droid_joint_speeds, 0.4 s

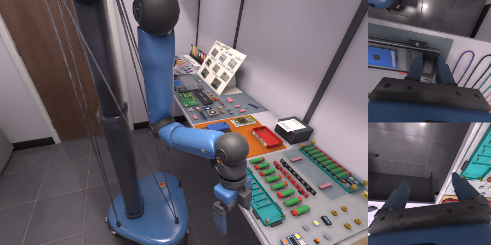R joints 63 -6 124 0 -103 0, 240 -531 89, 12 -23 -97, 89 46 0, 94. L joints 70 19 85 0 -103 -64, 237 658 35, 0 0 -100, -12 99 0, 31. Torso joints 820. Base. Camera 33 -763 602, 18 79 -59, 98 -21 3

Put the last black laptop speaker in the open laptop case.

[0.00, 0.00, 0.00, 0.00, 0.00, 0.00, 0.00, 0.00, 0.00, -0.03, 0.00, 0.04, 0.00, 0.69, 0.000, 0.000, 0.000, 0.000]
